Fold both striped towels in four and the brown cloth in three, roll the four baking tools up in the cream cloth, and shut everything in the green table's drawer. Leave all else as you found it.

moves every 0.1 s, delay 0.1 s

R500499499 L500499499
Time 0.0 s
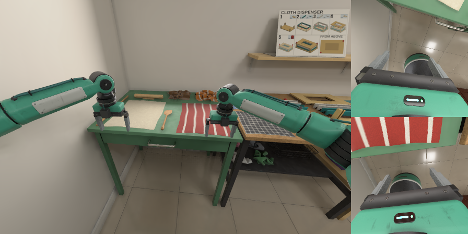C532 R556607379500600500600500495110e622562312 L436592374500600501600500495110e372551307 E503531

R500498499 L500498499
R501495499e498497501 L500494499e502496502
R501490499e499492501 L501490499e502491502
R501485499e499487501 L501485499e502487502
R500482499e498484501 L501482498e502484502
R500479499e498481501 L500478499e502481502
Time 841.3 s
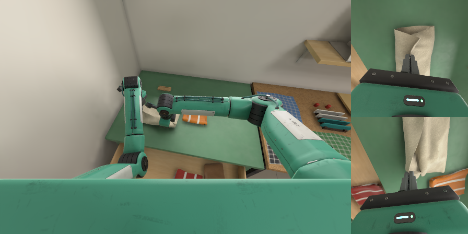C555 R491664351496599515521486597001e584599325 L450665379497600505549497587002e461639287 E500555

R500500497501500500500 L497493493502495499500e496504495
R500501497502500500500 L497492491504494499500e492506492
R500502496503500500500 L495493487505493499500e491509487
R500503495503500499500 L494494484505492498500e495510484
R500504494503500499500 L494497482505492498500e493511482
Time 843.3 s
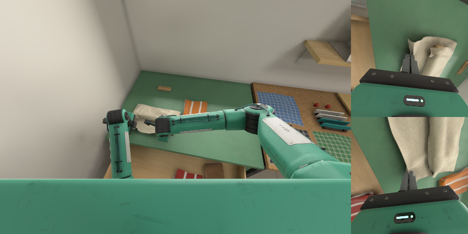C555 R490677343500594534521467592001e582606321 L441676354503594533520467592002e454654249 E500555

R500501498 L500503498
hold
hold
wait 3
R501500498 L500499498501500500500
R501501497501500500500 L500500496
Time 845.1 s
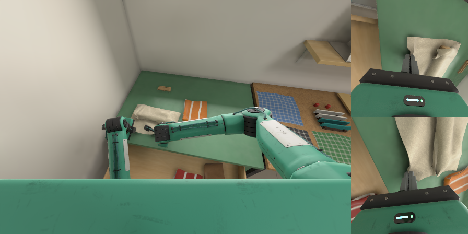C555 R490679339501592538521462590001e581609320 L440679350504593538520462591002e455655241 E500555

hold
R500499499500500500518 L500499499500500500518
hold
hold
hold
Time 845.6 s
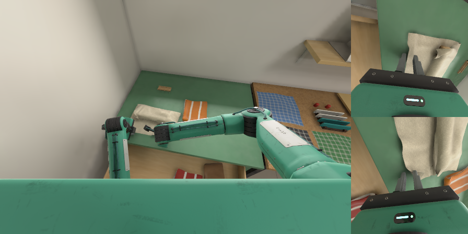C555 R490679339501592538521462590019e581610320 L440679350504593538520462591020e454655241 E500555

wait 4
Le487502500
Re499497502 Le466503498
Le452503497
Le448500499
Le447497501
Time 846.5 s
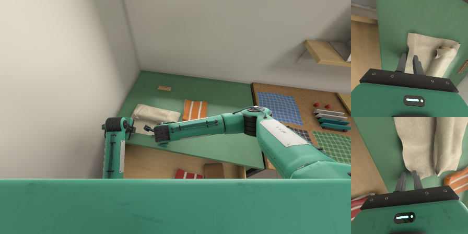C555 R490679339501592538521462590019e581609320 L440678350504593538520462591020e443656240 E500555

Le448494504
Le448492506
Le450489508
L500499499e451486510
Le452483512
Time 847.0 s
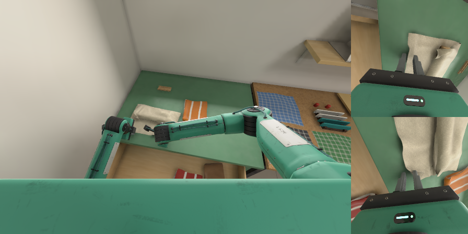C555 R490679338501592538521462590019e581609320 L440678350504593538520462590020e415652241 E500555

Le455481514
Le457479517
R501499499 L500499499e459477518
Le462475519
L499499500500500500500
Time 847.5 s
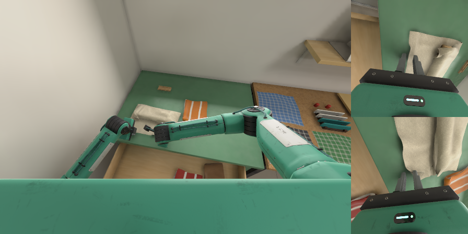C555 R490679339501592538521462590019e580609321 L440678350504592538520462590020e392642249 E500555

hold
hold
hold
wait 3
L501499499e509505498
Le521512493
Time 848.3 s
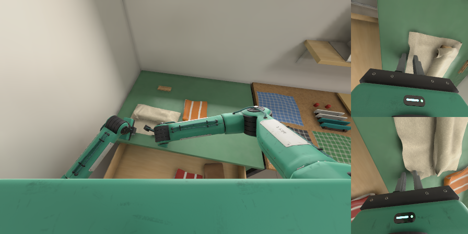C555 R490679338501592538521462590019e581609320 L441679349505593538520462591020e393643248 E500555

Le530516490
Le533515491
Le534514492
hold
hold
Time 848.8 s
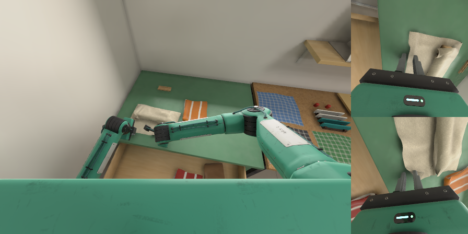C555 R490679338501592538521462590019e581609320 L441679349505593537519462591020e409650243 E500555

hold
R500495498500500500514 L501494501500500500530
R501490497 L502489503
R502484495 L503484506
R505481494499500501500 L505481510500500501500
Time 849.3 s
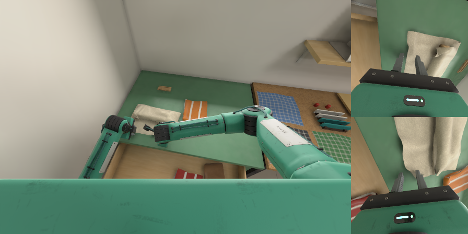C555 R491676338501592538521462590033e582608321 L442676350505593537520463591050e409650245 E500555

R512480493497499503500 L510480514499500500500
R521482492495499506500 L515482517498499499500
R527485491494499507500 L520486518497500499500
R530488491495499506500 L523489518497500500500
R529492493495499506500e539490490 L524493518496500500500
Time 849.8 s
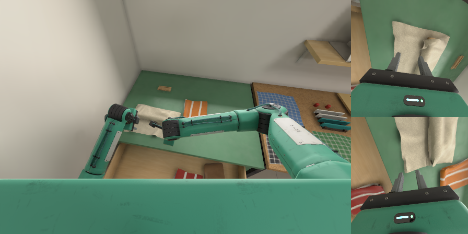C555 R498668334494594532522470593033e594604319 L448668358506594535519465592050e414650257 E500555

R528496495494499506500 L524496519495500500500
R525498499494499505500 L524498519493500501500
R523499502495499505500 L524499519492500501500
R518499503496499504500 L521500517492500501500
R514500504497499503500 L517501514493500501500
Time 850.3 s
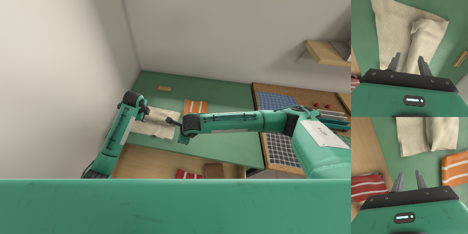C555 R512666333484596523523481595033e613600313 L460667368505597524519476595050e425647274 E500555

R510499504498500503500 L513501510495500501500
R507499503498500502500 L509500507497500501500
L504500503
hold
L499499499
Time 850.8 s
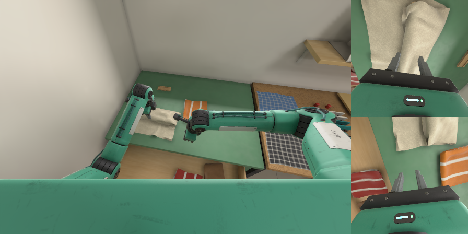C555 R517666335479596518523486596033e619598310 L466667374503599516519484597050e432644283 E500555

R500499499
L500499499499500500497
L500502499497501501500
L500504499494502501500
L500505499493503501500
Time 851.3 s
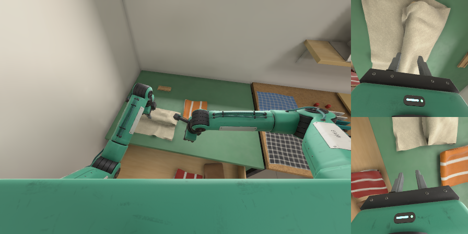C555 R517666335479596518523486596033e619598310 L466668374502599514520486597047e432643284 E500555

L500505499494502501500
L500504499495501501500
L500504499496501501500
L500505499497501501500
L500505499497501500500
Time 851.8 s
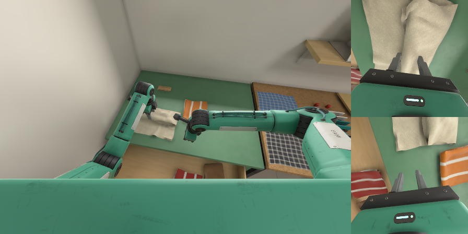C555 R517666335480596519523486596033e619598310 L466671374500600502524498597047e434641288 E500555

L500505499497500500500
L500505499498500500500
L500505499498500501500
L500505499498500501500
L500505499
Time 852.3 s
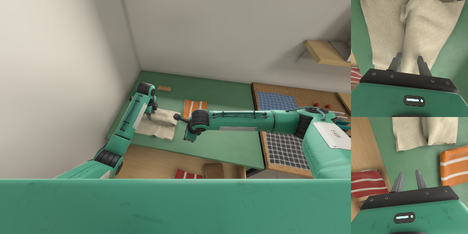C555 R517666335480596518523486596033e619598310 L467674374500600498524502597047e435641289 E500555

L500505498498500500500
L500504498
L500503499499500500500
hold
hold
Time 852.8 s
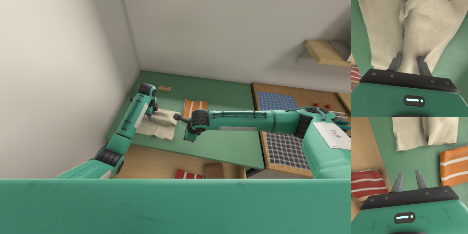C555 R517666335479596519523486596033e619598310 L467677373499600495524505597047e435640290 E500555

hold
hold
hold
hold
hold
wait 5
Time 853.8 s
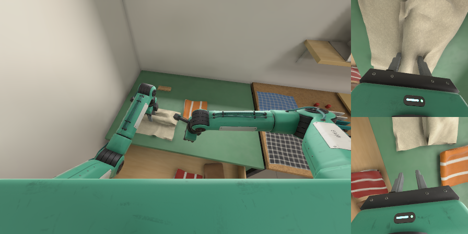C555 R517666335479596518523486596033e619598310 L467677373499600495524505597047e435640290 E500555

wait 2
L499500499500500500496
hold
L499500498500500500496
hold
L499501497500500500496
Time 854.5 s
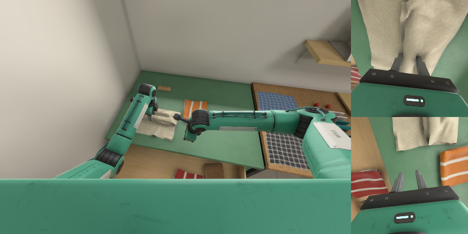C555 R517666335479596518523486596033e619598310 L467677373499600495524505597039e435640290 E500555

hold
L500501498500500500496
hold
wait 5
L500500499501500500505
L500498499502500499500
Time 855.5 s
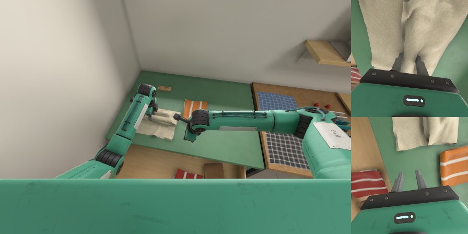C555 R517666335480596518523486596033e619598310 L467677373499600495524505597036e435641289 E500555

L500496499503500499500
L500493499505500499500
L500492500507500499500
L500493500509500498500
L500495500509500498500
